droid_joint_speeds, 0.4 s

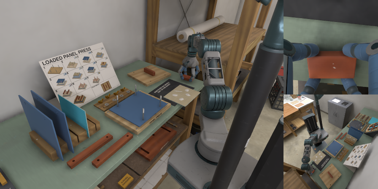R joints 48 -10 45 61 0 73 -13, 562 -430 25, 0 0 -100, 90 -43 0, 62, tips 0 -40 156, 41 0 157, 0 41 157, -41 0 157. Torso joints 545. Base. Camera -192 619 666, 65 -54 -54, -63 -78 2

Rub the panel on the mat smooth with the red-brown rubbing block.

[0.02, -0.10, -0.46, 0.63, -0.01, -0.17, 0.15, 0.71, 0.000, 0.000, 0.000, 0.000, 0.000, 0.000, 0.000, 0.000, 0.000, 0.000, 0.000, 0.000, 0.000, 0.000, 0.000, 0.000]
